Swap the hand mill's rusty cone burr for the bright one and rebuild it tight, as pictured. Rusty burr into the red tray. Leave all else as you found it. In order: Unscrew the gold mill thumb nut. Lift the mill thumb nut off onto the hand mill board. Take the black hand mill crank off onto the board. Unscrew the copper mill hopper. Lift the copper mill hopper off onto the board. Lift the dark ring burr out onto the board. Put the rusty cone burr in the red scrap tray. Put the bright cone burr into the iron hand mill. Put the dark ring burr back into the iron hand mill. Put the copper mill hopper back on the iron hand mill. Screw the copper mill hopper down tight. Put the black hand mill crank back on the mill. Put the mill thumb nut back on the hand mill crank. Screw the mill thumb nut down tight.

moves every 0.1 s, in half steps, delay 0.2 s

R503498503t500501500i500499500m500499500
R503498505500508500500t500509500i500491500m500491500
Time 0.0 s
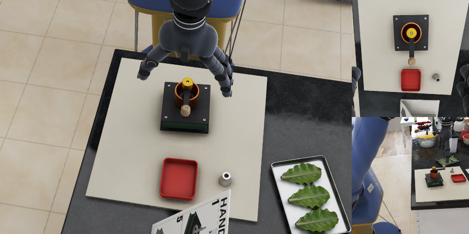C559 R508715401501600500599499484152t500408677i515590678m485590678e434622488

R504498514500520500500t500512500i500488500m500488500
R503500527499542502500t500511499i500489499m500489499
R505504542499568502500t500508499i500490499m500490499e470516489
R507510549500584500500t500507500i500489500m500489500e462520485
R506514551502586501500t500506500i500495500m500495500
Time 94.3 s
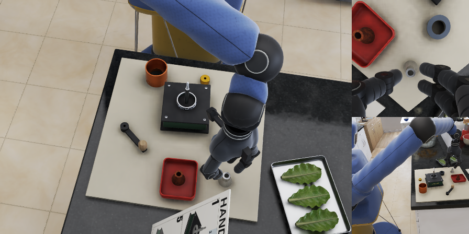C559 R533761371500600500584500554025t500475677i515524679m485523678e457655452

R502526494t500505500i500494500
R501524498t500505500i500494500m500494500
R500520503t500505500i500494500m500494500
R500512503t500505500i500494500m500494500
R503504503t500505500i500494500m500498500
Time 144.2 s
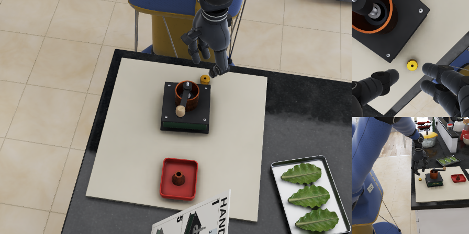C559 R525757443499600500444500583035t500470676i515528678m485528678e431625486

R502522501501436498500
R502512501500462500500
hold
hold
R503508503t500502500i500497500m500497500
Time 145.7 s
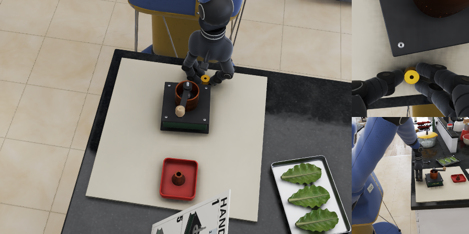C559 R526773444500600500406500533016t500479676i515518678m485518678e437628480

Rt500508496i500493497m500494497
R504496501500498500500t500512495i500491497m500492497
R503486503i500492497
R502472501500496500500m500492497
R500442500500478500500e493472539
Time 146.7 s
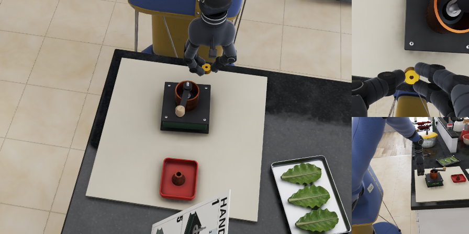C559 R525756442500600500400500502012t500480676i515516678m485516678e435619493

R470428444500420500500e525468554
R466448438500418500500e537472546
R465464437500418500500e541480529
R470488444499424502500e518500495
R478508459499434502500e483522461
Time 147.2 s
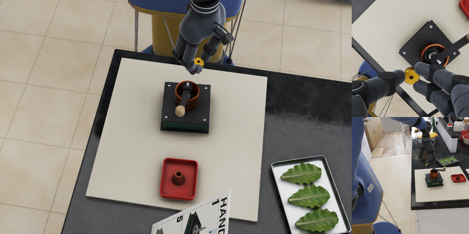C559 R517736429501600500425500433012t500481676i515516678m485516678e439610509

R487516478499454502500e476524458
hold
R503498503
hold
hold
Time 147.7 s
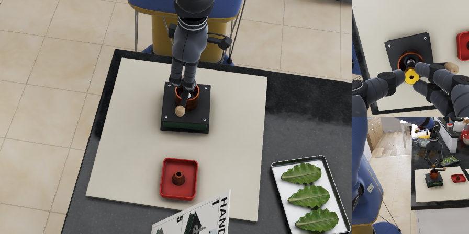C559 R511736419500600500466500406012t500481676i515516678m485516678e438612504

R503500500
R503504500
R503506500
R504506501
R503506503
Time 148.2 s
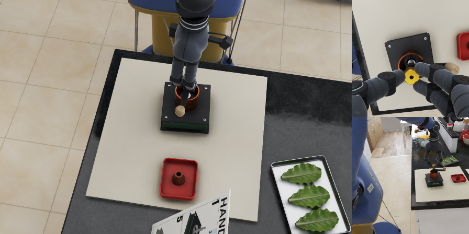C559 R512737419500600500465500406012t500481676i515516678m485516678e439612504

R503506503
R502506501
R502506501
R503508503
R503508503
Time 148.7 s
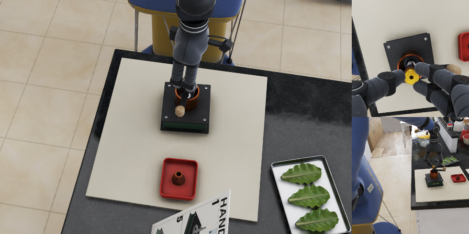C559 R512739419500600499465499406012t500481676i515516678m485515677e439613503

R503504503
hold
R503498503
hold
hold
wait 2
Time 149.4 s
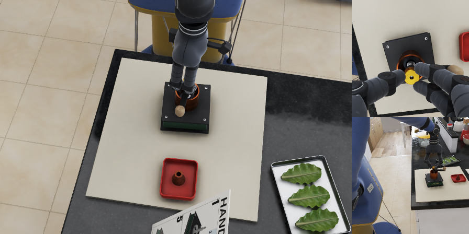C559 R512740419500600499465499406012t500481675i515515678m485516678e438613502

hold
R506498502500510500500
R506500502500526500500
R506500502500544500500e466528460
R507500501500560500500
R506500500500580500500
R507498501500596500500
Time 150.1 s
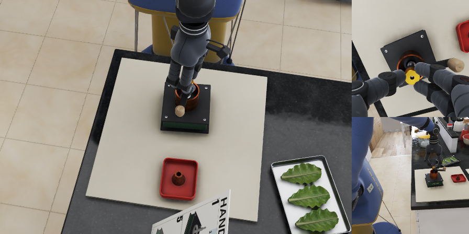C559 R512740419500600499445500417012t500481675i515516678m485516678e435615499

R506500500500602500500
R506500500500604500500
R506500500500604500500
R506500500500604500500
R506500500499604502500e484528470
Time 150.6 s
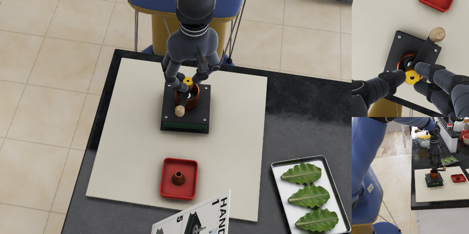C559 R512740419500600500401500489012t500482675i515516678m485517678e427622490

R504500498499606502500
R503498500500600500500
R503500500500596500500e484520478
R503500500500594500500e495510488
R504498501499596502500
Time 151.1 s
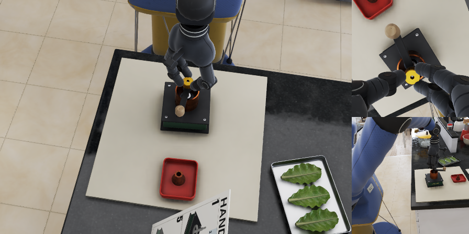C559 R512740418500600500432500573012t500482675i515516678m485516678e422630482

R503500500497602500500
R502500501497604500500e483528474
R502498501500604500500
R503500503500604500500e486528477
R503500503500604500500
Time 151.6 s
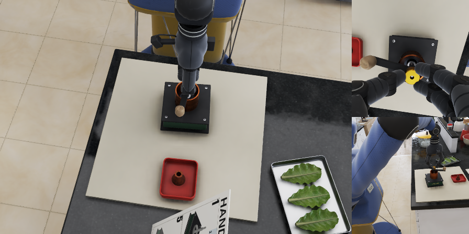C559 R511740418500600500515500599012t500481675i515516678m485516678e419634478

R503498503499602502500
R503500503499600502500e489524479
R503500503498598499500
R503500503498598499500e489524482
R503500503500596500500
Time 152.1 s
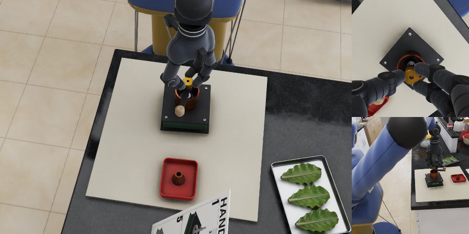C559 R511741418500600500588500547012t500481675i515515677m485515677e416641473

R505500504500594500500e498510490
R505500504500592500500e498506493
R505498504499590502500e498506493
R505498504500590500500e503494505
R505500504500594500500e502494507
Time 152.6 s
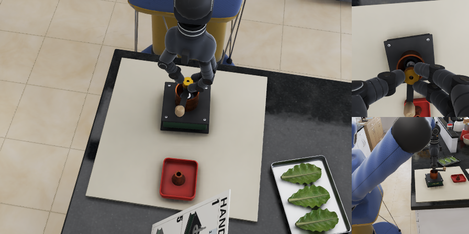C559 R511741419500600500593500464012t500480676i515515677m485515677e414644470

R506498505499596502500
R505500504500576500500
R505500504498538499500
hold
hold
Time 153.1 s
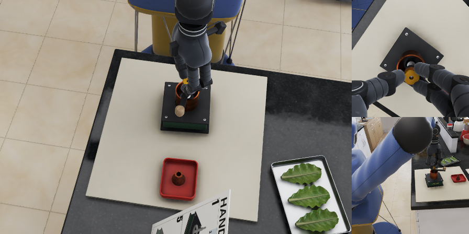C559 R511741419500600500543500410012t500480676i515515677m485515677e414645469

hold
R503498503500500500500
hold
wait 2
R503498503500496500500t500506498i500496498m500495498e503494503
R505500504502488501500t500501500i500499500m500499500e509482514
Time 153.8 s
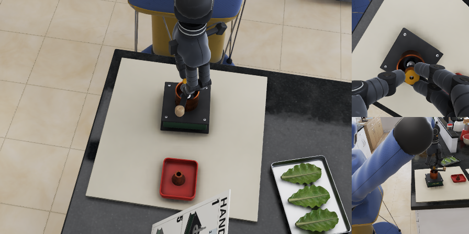C559 R511741419500600500541499409012t500481675i515515677m485516677e413645469

R503500503502464501500t500499500i500501500m500501500
R503498503500438500500t500497500i500502500m500503500
R502500501500416500500t500496500i500503500m500504500e502488510
R502500501500404500500t500496500i500504500
R503498500500400500500t500498500m500503500e510480516
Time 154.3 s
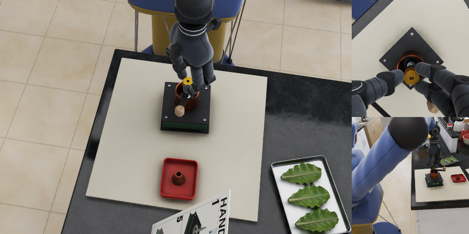C559 R511741419500600500567500426017t500478676i515517678m485518678e415642472

R501498498502400501500t500501500
R501498498502402501500t500501500i500503500m500503500e511478518
R501498498500402500500t500499500i500503500
R501498498500400500500t500498501m500502500e510480519
R503498500500400500500
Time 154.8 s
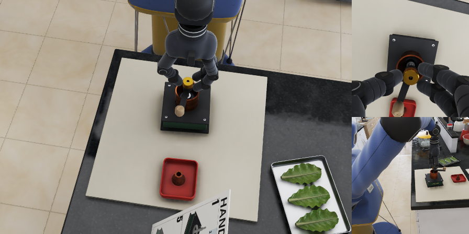C559 R511741419500600500600500508022t500477676i515522678m485522678e418636476

R506498500500398500500i500501500e517476520
R506498500500398500500
R504498501502396501500e520476523
R503498500502396501500
R504498501500396500500e521476524
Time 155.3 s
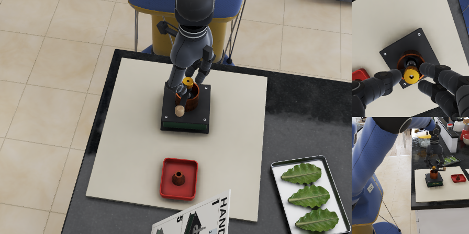C559 R512741418500600500553500585026t500475677i515524678m485524678e422630482

R504498501500398500500
R505498504500398500500e521476524
R506498502501396498500
R505498504501396498500e523478525
R503498503500398500500
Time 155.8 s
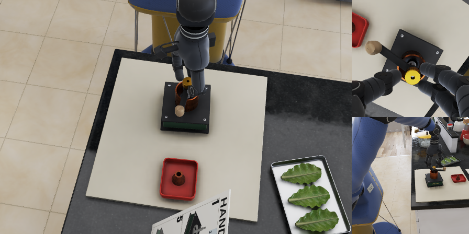C559 R512741418500600500462500592026t500475677i515524678m485524678e428623489

R505498504500398500500
R505498504500396500500e527478527
R502498504500394500500
R502498504500392500500e532478531
R502498504501390498500
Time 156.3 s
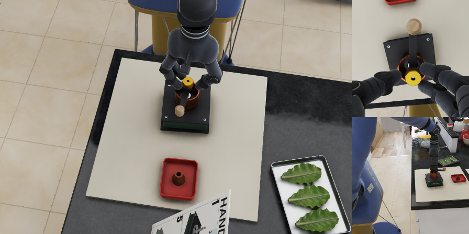C559 R512741418500600500403500522026t500475677i515524678m485524678e435617497

R502498504501390498500
R500498506500392500500e537480530
R499498504500394500500
R502498504500396500500
R502498501500428500500
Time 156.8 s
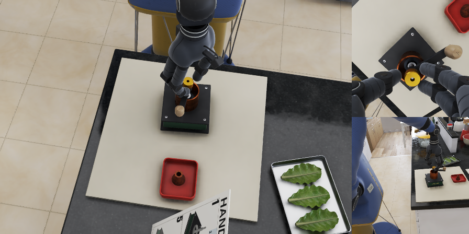C559 R512742419500600500429500430026t500475677i515524678m485524678e444611505

R502498501500468500500
hold
hold
R502498501500502500500t500503500i500498500m500498500
Rt500505500i500496500m500496500e489506488
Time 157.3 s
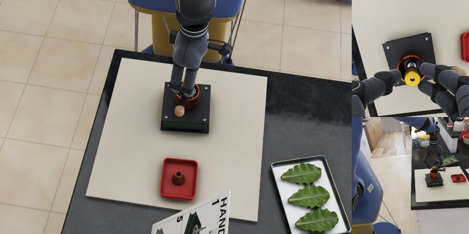C559 R512742419500600500464500407026t500475677i515524678m485524678e449608510

R502496501500502500500t500505500i500496500m500496500e480510483
R503498500500508500500t500505500i500496500m500496500e474514478
R504498501500530500500t500505500i500496500m500496500e452526458
R504498501500554500500t500500499i500496500m500496500e431540436
R503498500500580500500t500499499i500495500m500500499
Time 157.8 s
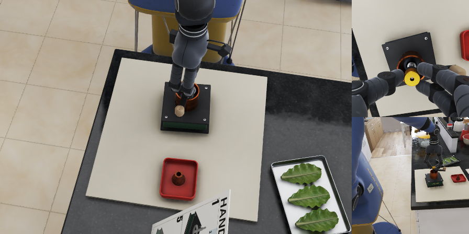C559 R512742419500600500459500409017t500479677i515520678m485520678e446610507

R503500500499598502500t500506498i500498499m500497499
R507498501499604502500t500512496i500497498m500495498
R507498501499604502500t500516495i500495498m500491498
R503498500500604500500t500513495i500493497m500490497
R501498498500602500500i500492497
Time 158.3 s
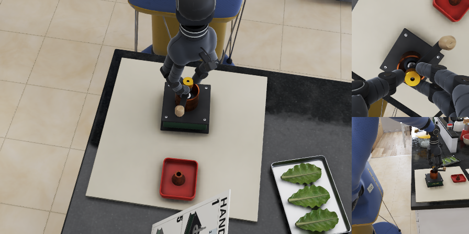C559 R512742419500600500406500466015t500481676i515518678m485520678e432618495

R501498498500602500500t500511496m500490496
R500498500499602502500e483526471
R500498500499602502500
R502498501500602500500
R502498501500602500500e483528471
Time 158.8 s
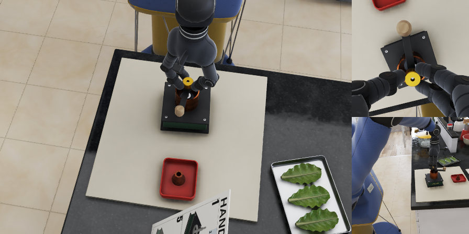C559 R512742418500600500417500556013t500482677i515517677m485519678e425625487

R502498501500602500500
R502498501499598502500e493514486
R502498501499592502500
R503498503499590502500e492514485
R503498503500594500500
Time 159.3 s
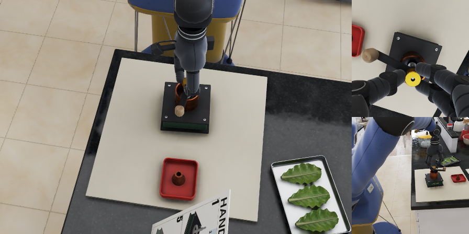C559 R511742418500600500495500600013t500482677i515517677m485519678e421631481

R503498503500598500500
R503498503500600500500e484526478
R503498503500602500500
R503498503500602500500
R503498503498600499500e486524480
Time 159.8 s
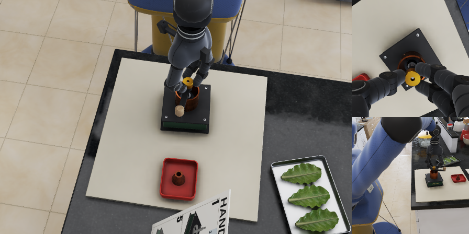C559 R511742418500600500574500567013t500482677i515517677m485518677e418636476

R505498504497598500500
R506498502499598502500
R506498502500598500500i500495498e493526481
R506498502500598500500
R504498501498596499500e497510492
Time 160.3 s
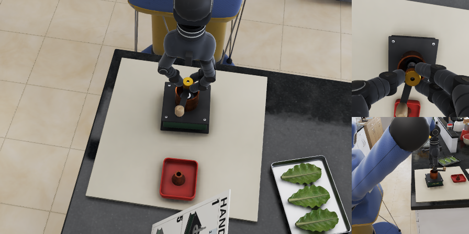C559 R511742419500600500599500483013t500481677i515516677m485518677e414642471

R504498501498594499500e502490507
R504498501499590502500
R504498501500560500500
R504498498500526500500
hold
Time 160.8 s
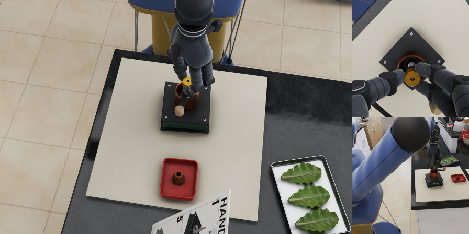C559 R511742419499600500553501415013t500481677i515516677m485518677e414644470

hold
R503498503500500500500
hold
hold
hold
Ri500495499
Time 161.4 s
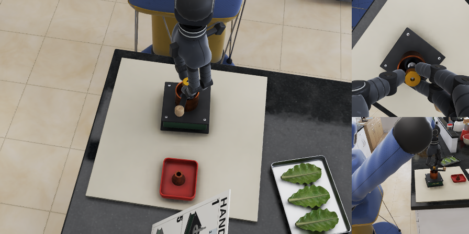C559 R511742419500600501548501412013t500481677i515517677m485518677e414645469

R503498500500496500500t500505498i500498500m500496499e500494506
R503498500498490499500t500499500i500500499m500501500e504482517
R501498498498466499500t500498500i500502500m500502500
R500498500500438500500t500498500i500503500m500503500
R501498498500416500500t500497500i500504500m500504500
R501498498500406500500t500497500i500504500m500503500e508480515
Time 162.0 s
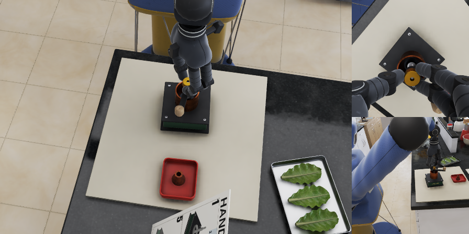C559 R511742419500600500558500418016t500480677i515518677m485519678e415642472

R500498500500402500500t500497500i500502500
R502496501500402500500t500497500
R503496500500400500500i500501500m500501500e513480519
R503498500500400500500i500502501
R503498500500400500500e517476520
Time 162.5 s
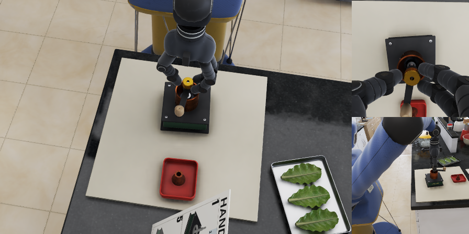C559 R511742419500600500599500488024t500475677i515522677m485523678e416637476

R503498500500402500500
R504496498500400500500
R503498500500398500500e521476521
R504498501500398500500m500501500
R506496502500398500500
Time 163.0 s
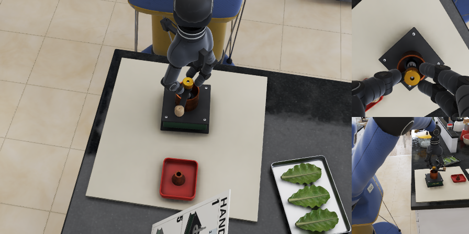C559 R511742418500600500570500572027t500474677i515523678m485523678e421631481

R504498501500396500500e523476523
R504498501500396500500
R506498502500396500500
R506498502500396500500e526478525
R505498504500396500500
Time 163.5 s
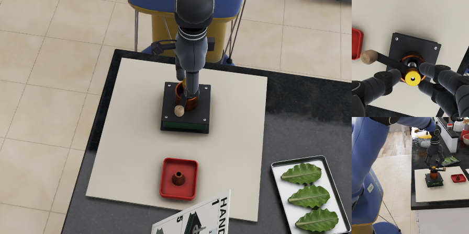C559 R512742418500600500482500598027t500474677i515523678m485524678e427623488

R505496504500396500500e527476529
R503496503500396500500
R503496503500396500500e529478528
R502498504501396498500
R502498504501396498500e532480528
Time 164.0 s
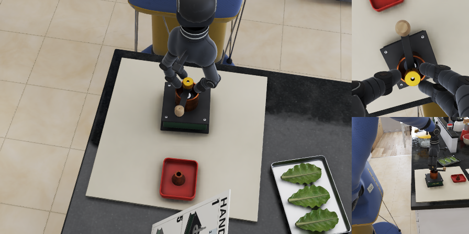C559 R512742418500600500409500542027t500474677i515523678m485524678e435617496

R502498504500396500500
R502498507500396500500
R500498506500396500500
R500496503500396500500e536484526
R500496503500394500500
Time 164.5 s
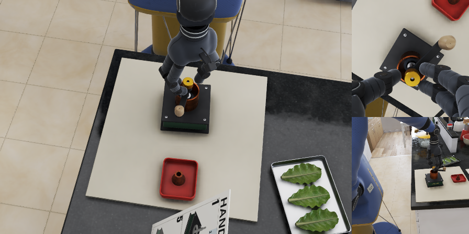C559 R512742419500600500413500450027t500474677i515523678m485524678e444611505

R500498503500412500500
R502498501500452500500
hold
hold
hold
